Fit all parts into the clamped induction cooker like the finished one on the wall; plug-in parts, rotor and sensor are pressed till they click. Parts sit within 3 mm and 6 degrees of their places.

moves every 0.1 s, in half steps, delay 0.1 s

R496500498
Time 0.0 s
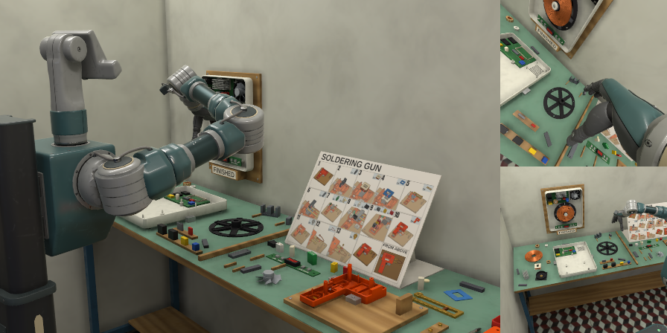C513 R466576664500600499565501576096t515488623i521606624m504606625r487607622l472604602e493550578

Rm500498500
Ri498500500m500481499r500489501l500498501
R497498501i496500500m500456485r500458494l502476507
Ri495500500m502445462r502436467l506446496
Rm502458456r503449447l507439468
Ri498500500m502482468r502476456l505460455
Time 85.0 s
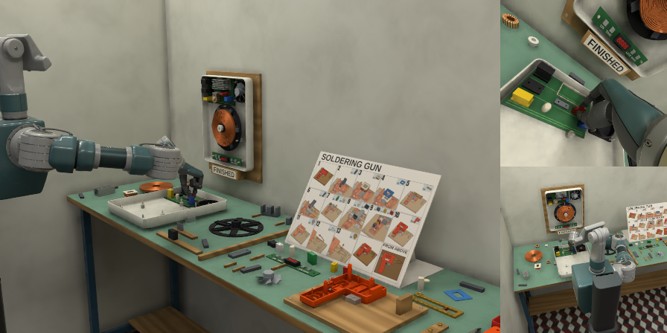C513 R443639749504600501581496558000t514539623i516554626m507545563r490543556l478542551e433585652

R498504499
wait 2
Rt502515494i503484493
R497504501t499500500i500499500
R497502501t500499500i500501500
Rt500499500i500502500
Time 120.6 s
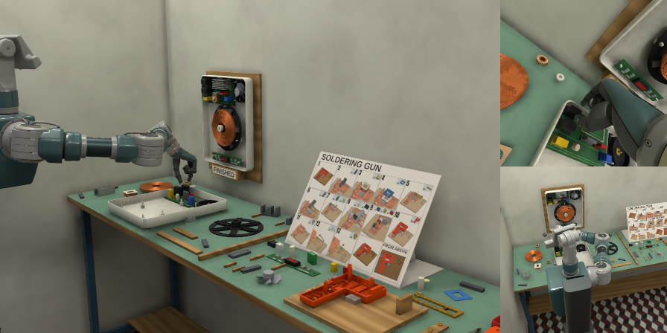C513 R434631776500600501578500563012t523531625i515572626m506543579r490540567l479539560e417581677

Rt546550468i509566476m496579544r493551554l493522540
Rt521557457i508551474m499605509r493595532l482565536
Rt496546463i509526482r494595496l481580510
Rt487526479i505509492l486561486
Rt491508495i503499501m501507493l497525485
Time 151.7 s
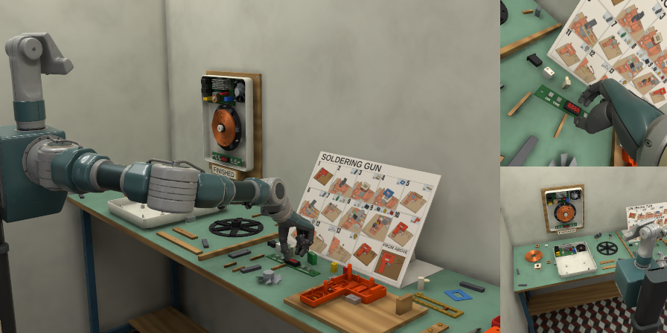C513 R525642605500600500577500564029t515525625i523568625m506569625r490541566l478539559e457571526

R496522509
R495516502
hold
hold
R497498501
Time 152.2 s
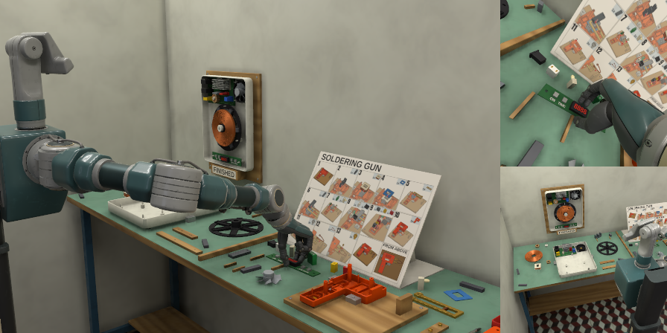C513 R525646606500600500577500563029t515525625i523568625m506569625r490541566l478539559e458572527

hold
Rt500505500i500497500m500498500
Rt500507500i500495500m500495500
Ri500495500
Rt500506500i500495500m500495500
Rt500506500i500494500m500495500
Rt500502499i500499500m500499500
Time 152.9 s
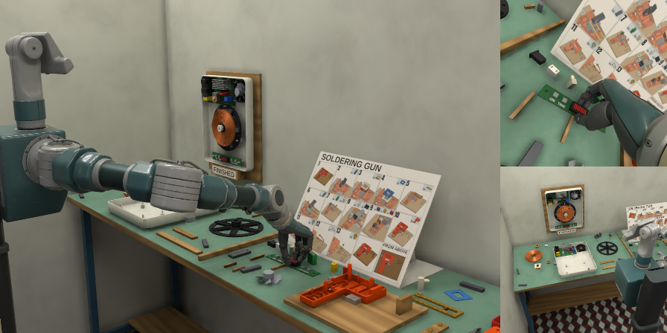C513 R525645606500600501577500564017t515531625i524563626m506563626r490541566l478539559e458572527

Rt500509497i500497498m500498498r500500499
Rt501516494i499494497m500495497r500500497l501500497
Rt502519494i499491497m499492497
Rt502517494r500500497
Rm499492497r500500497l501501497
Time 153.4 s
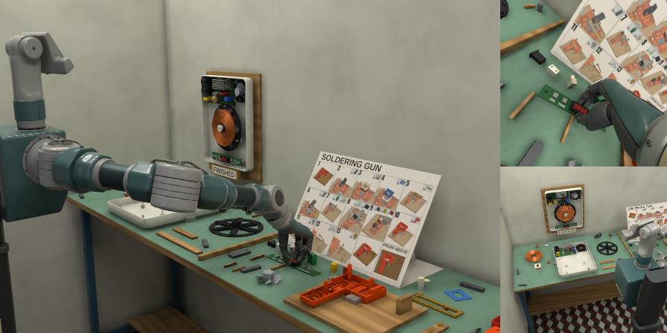C513 R525646606500600500577500564015t515533624i524563625m506563625r490541563l479539557e458572527

Ri498491497
Rr500500497
R497500501r500500497l500500498
R497496501
R497482501r500501497l500500498
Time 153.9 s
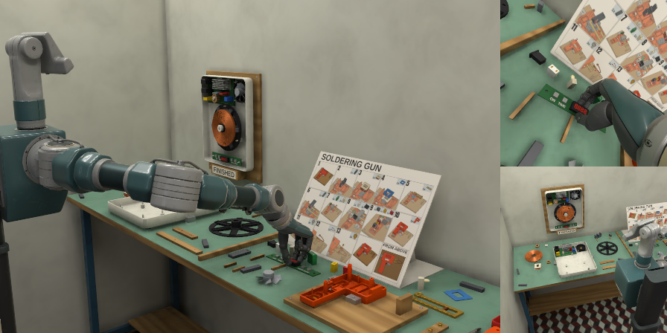C513 R525646606500600500577500564015t515533624i523563625m506563625r490540559l479540553e458572527

R496462500
R492432503
R482412512r500501498l500501499
R456420535
R432446555
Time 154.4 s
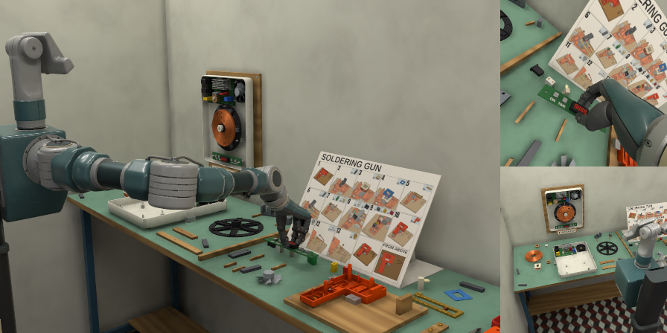C513 R521630609500600501577500563015t515533624i523563625m506563625r490542556l479541551e456569525

R417474568
R411490572e513492521
R407498575e517492530
R408498573e520490538
R408500573
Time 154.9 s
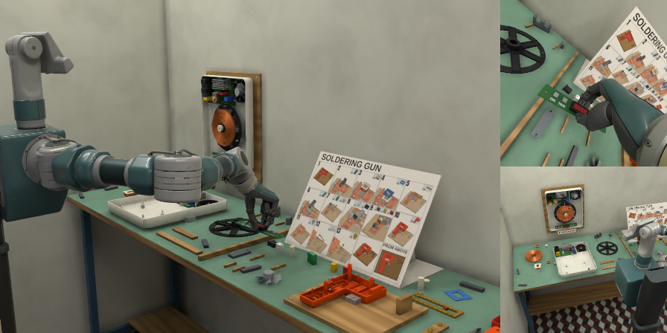C513 R499626627500600500577500563015t515533624i523563625m506563625r490542556l479541551e460567531

R410498574
R408500573
R408500573
R408500573
R410498574
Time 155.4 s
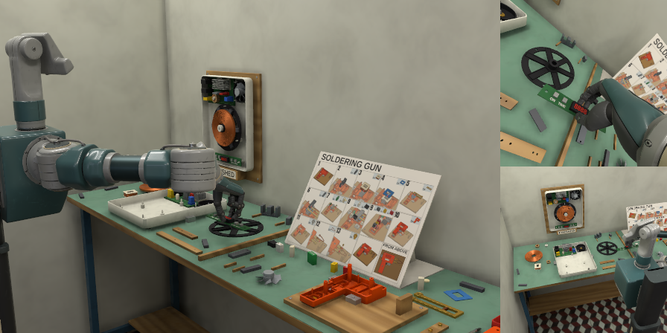C513 R475626646500600500577500563015t515533624i523563625m506563625r490542556l479541551e467566548

R410498574499502502500e521494595
R408500573e516492601
R408500573500500500500e510498605
R409500571e503500606
R411498572e493500613
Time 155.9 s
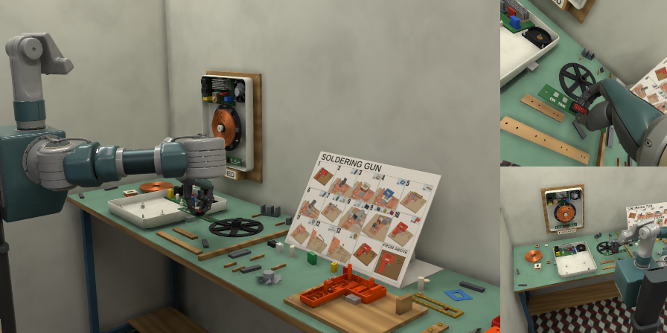C513 R452626664500600500578500563015t515533624i523563625m506563625r490542556l479541551e470565575

R410498574e487502612
R408498573e477502615
R408500573
R409500571
R409500571
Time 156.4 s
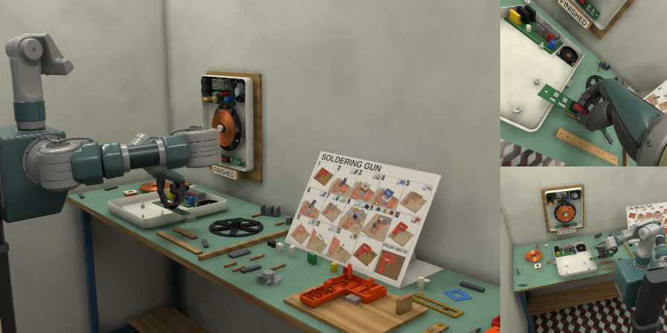C513 R429626683500600500578500563015t515533624i523563625m506563625r490542556l479541551e463565605

R408498573502500501500
R410498574
R411500572e435516591
R412502570
R415504567
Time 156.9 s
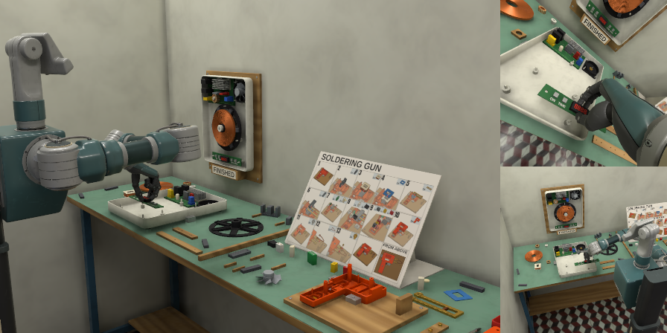C513 R405626702500600500578500563015t515533624i523563625m506563625r490542556l479541551e447568630

R425508559
R452518538502502501500
R477524516e481558513
R495518502e495554502
R499506497500500500500e502528496
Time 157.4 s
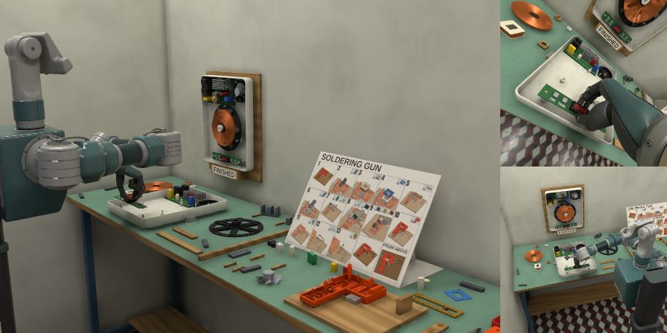C513 R394631711499600500578500562015t515533624i523563625m506563625r490542556l479541551e436576639

R501498498
hold
hold
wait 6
R501500498
hold
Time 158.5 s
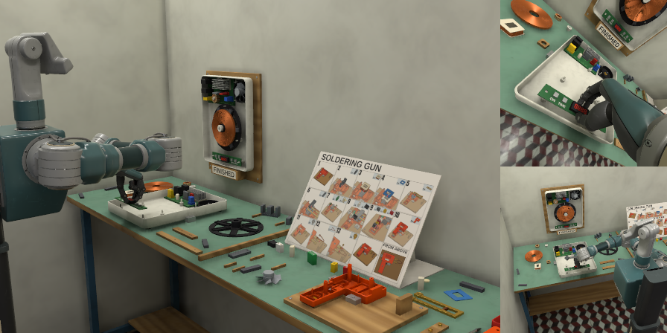C513 R394631711499600501578500562015t515533624i523563625m506563625r490542556l479541551e437577638

hold
hold
R500512496502500496500
R501526492502500495500e498522499
R500528491502500495500e500534496
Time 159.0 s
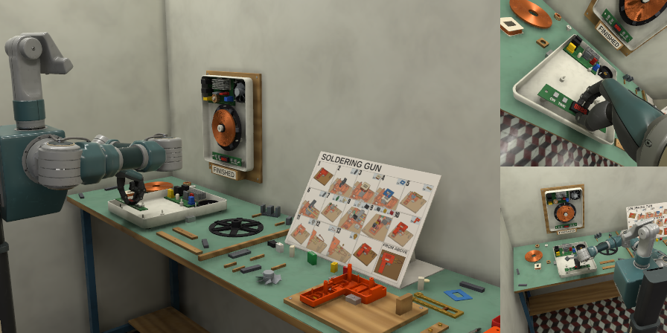C513 R395633710501600502578498562015t515533624i523563625m506563625r490542556l479541551e437578638

R501522494e497536497
R499514497
R500512500t501516495m500492496r499501500l500501500
R500508500
hold
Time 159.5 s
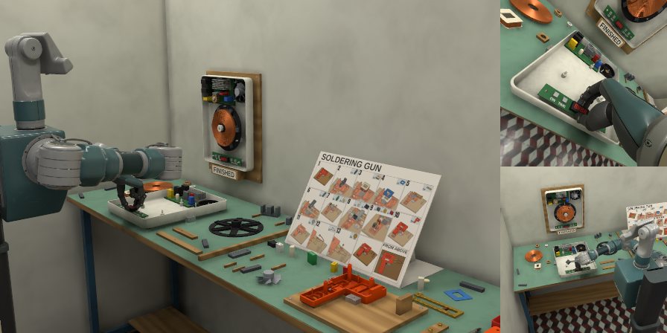C513 R395638710503600502578497562015t515533624i523562625m506563624r490543556l478542551e436583638

R499500497
hold
Rt501512496i499493498m500494498
Rt500504499i500498499m500498499
Rt500499500i500501500m500501500
Rt500498500i500501500m500501500
Rt500497500i500501500m500501500
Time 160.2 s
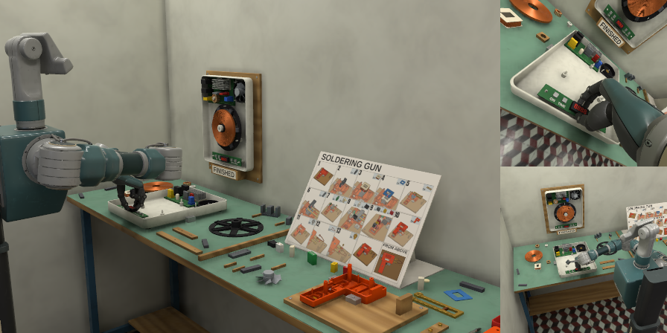C513 R395638710503600502578497562017t515532624i524564625m506564625r490543556l478542551e437583638

Rt500496500i500502500m500502500
Ri500502500
Rt499495501
Ri499500500
Rt499494501i500499500m500499500
Rt498493501
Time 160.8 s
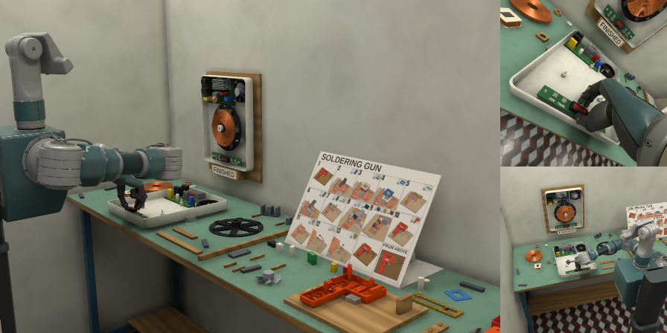C513 R396638710503600502578497562019t516531624i524566625m506566625r490543556l478542551e437583638

hold
R496498498t498492501
R496494498t498492501
R496492498
R497490497t499492502
R495490496
R497494497t499493501
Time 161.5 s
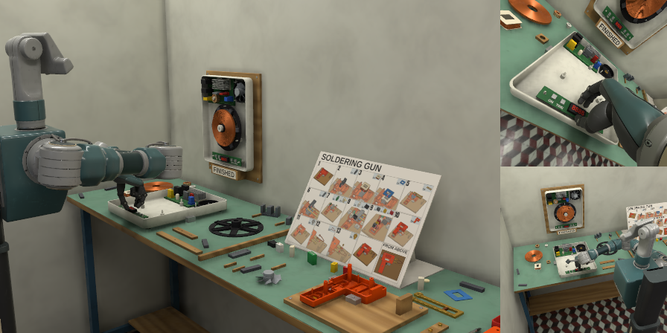C513 R396636710503600502578496562023t515528625i524566625m506566625r490543556l478542551e437582638

hold
hold
hold
R499476497500502500500t500492501i500502500m500502500
R505456489500504500500t500486500i500508500m500507500r500498504l500500503
R529454465500514500500t501492500m500508500r500499504l500499504
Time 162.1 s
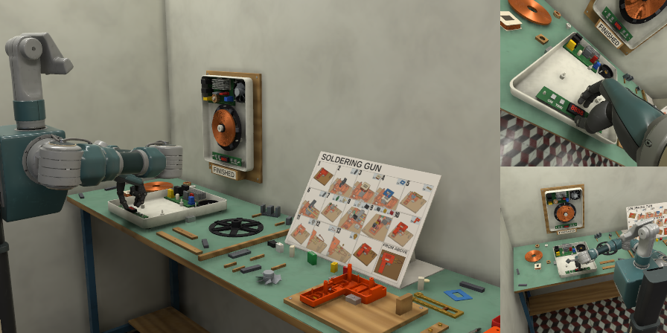C513 R395633709503600502579497561030t514522625i524567625m506567625r490543556l478542551e437580638

R554470434500524500500t501499499r500498507l501498506e547496460
R569482419500530500500t501504499l501499503e556490448
R571494416500530500500r500499505e558458445
R569498415500530500500t500502500r500500502l500500502e553432445
R569500415499532502500r500500502
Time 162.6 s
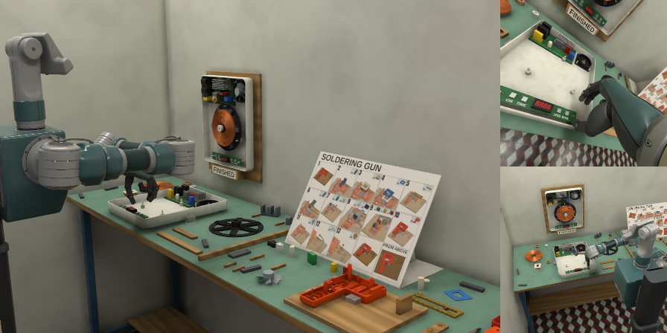C513 R411627692503600502590496543039t515519624i524573625m506574625r490540565l479540557e451571625

R569500415497532501500e543438438
R571502416497532501500e538430436
R569498415500532500500e529424434
R569500415499532502500l500499501e528444427
R570496417500532500500e527462425
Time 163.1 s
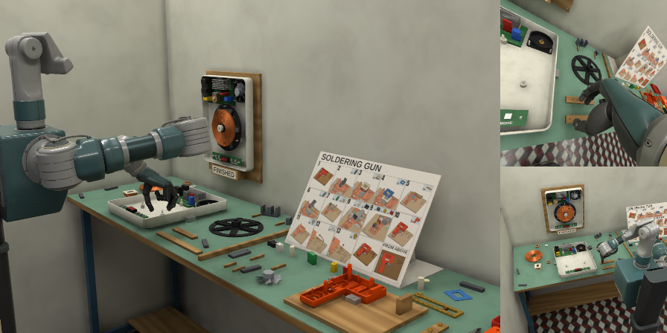C513 R429627670502600502599497515039t515520624i524573625m506574625r490540566l478540559e461556608

R568500417498532499500l501499501e523464425
R568500417498530499500e521470419
R568498417499530502500
R569498415499532502500
R571500416498532499500
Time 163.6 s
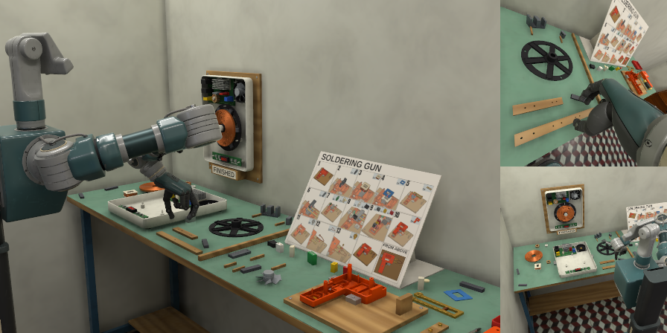C513 R448627648501600501599499487039t515520624i524573625m506574625r490540566l479539560e467551584

R568500417498532499500
R567500418500532500500
R568498417500530500500
R568498417498530499500e492504411
R568498417498532499500
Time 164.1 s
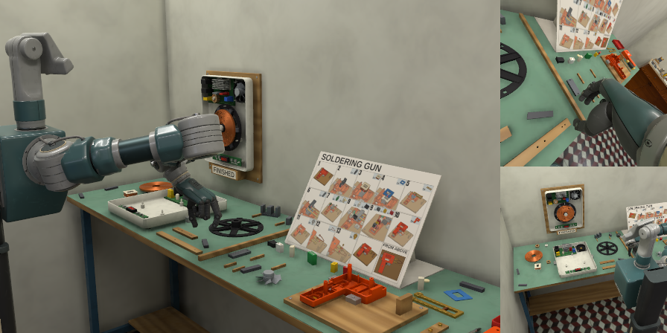C513 R467627625501600501591499460039t515520624i524573625m506574625r490540566l479539560e468553559

R568500417500532500500
R571498416500532500500
R568498417500530500500
R568498417500530500500
R568500417498532499500
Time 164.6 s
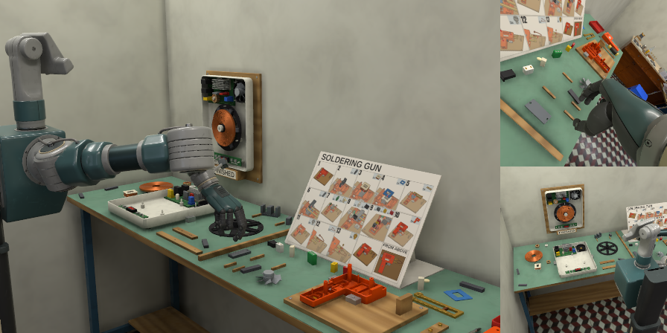C513 R486627604500600500576500436039t515520624i524573625m506574625r490540566l479539560e463557539

R568500417498532499500
R565504419500530500500
R556520429501526498500
R544534445499520497500
R524538471498512499500
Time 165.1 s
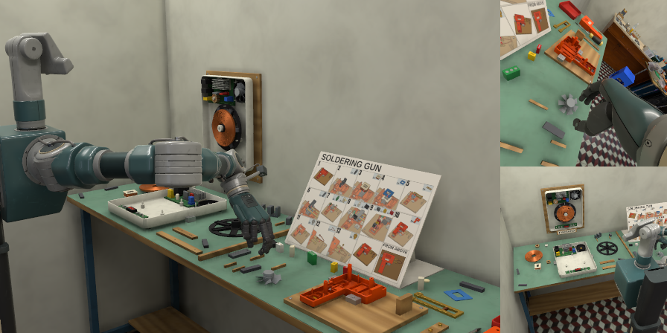C513 R503630583500600500557500418039t515520624i524573625m506574625r490540566l479539560e459561529

R506532492
R497520501
hold
hold
hold
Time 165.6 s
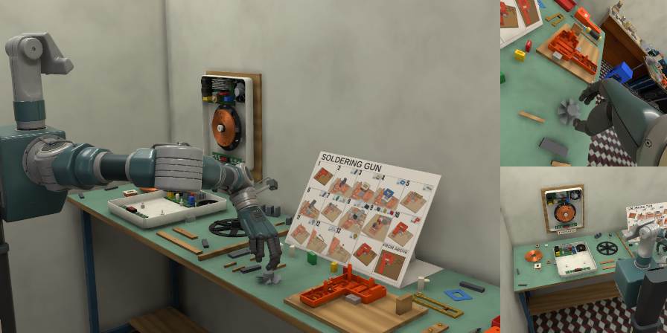C513 R506636581500600500554500416039t515520624i524573625m506574625r490540566l479539560e459563530

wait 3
R495498502
hold
hold
R497498501
hold
R499500502
R505508504
R510518507
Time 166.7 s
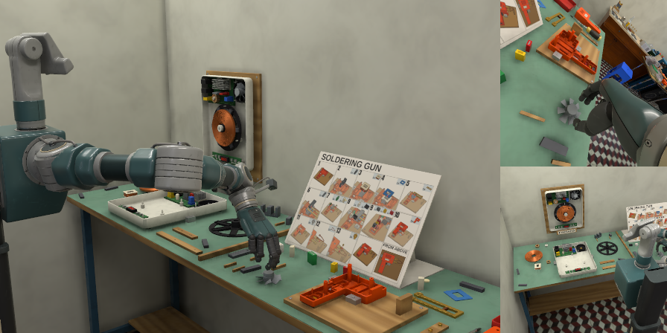C513 R505636581500600500554500416039t515520624i524573625m506574625r490540566l479539560e460563531

R510524507
R506524505
R502520501
R498514499
hold
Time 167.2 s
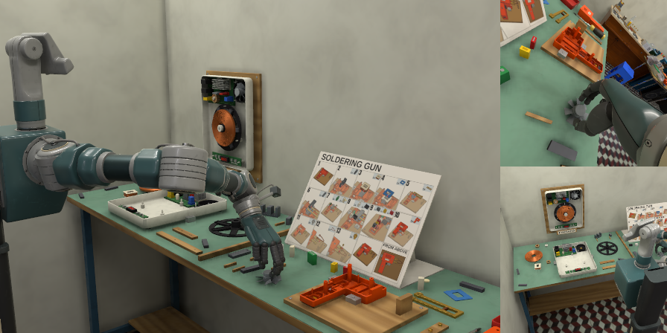C513 R508642582500600500554500416039t515520624i524573625m506574625r490540566l479539560e461564534

hold
R497498501
hold
Rt500502500i500497500m500498500
Rt500505500i500495500m500496500
Ri500495500m500496500
Rt500504500i500495500m500496500
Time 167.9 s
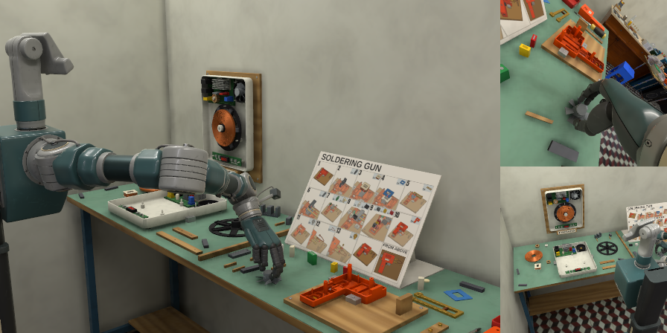C513 R508643582500600500554500416033t515523624i524570625m506571625r490540566l479539560e461564534

Rt500504500i500495500m500496500
Rt500504500i500495500m500496500
Rt500504500i500495500m500496500
Rt500499500i500497500m500495500
Rt500502500m500499500
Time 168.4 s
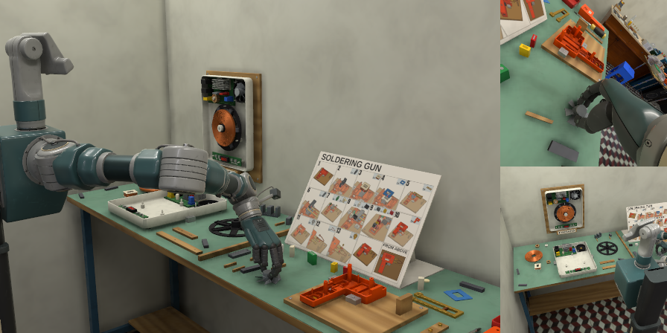C513 R508643582500600500554500416023t515527625i524564626m506566625r490540566l479539560e461564534

Rt501510498i499496499m500498499r500500498l500501498
Rt501518496i499494498m500496498r500500497l500500497
Rt501519494i499492497m500493497l501500497
Rt501518495i499490497m499491497r500500497l501500497
Rr500500497
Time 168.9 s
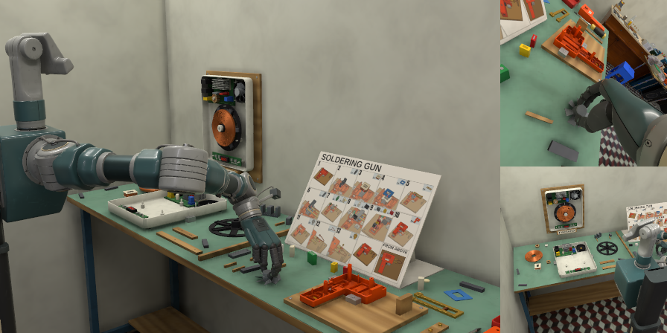C513 R508643582500600500554500416020t515529624i524563625m507566625r490540563l479539557e461564534

Rl500500498
Rt502517495r500500497l500500498
R497500501
Rr500501497l500501498
R497496501
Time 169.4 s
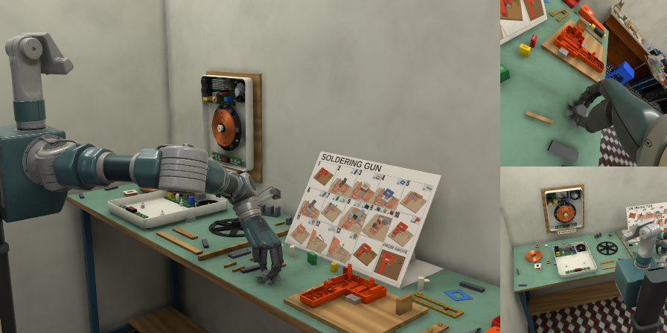C513 R508643583500600500554500416020t515529624i524562625m506565625r490540559l479540553e461564534

R498484499t502515496i498492498m500492498r500501498l500501498
R497466501m500492497r500501498
R496436505500498500500l500501499e493480490
R491414516500494500500r500501499e493470492
R482422545500486500500
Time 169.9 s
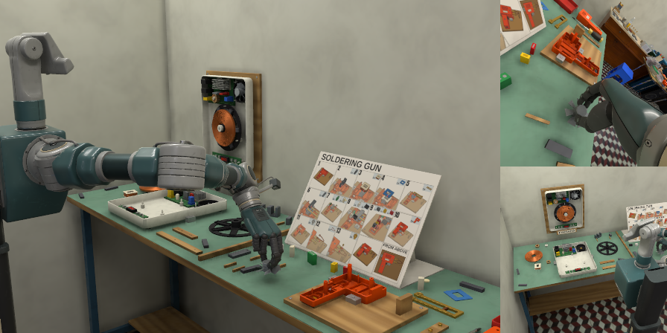C513 R507631584500600500556500417020t515529624i524563626m506565625r490541556l478541551e460560532

R472446577500476500500
R467470599500470500500t501516495i499491497r499502499
R464488604500468500500
R464498604500466500500
R464500604500466500500
